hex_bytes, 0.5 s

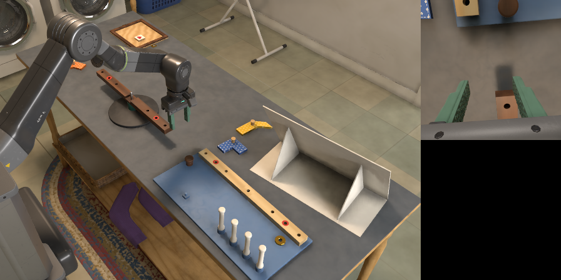R -105 1005 1144, 0 100 0, -76 0 -65, 54. Camera 1128, 0 69 72, 100 0 0

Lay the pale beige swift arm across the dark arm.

E1676F8B87FA7F181C82B
